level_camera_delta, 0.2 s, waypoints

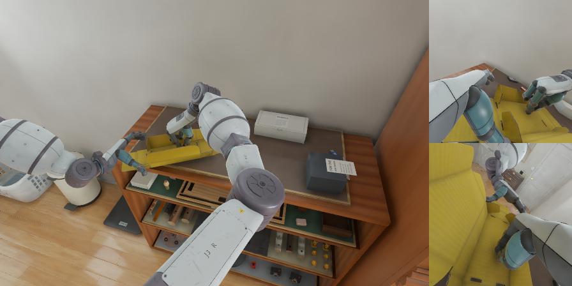R -167 681 731, 1 100 1, -100 1 -2, 0, tips 18 48 151, 28 61 154, 9 55 85. L -303 677 690, 85 47 22, 22 6 -97, 119, tips 21 44 130, 30 -160 131, 6 -160 131. Base. Camera 715, -3 68 74, 100 5 0

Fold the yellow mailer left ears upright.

R501511500500500499501t502501500i500505501m500500499 L519504505501501500500t500500500i500500500m500500500 B500500500
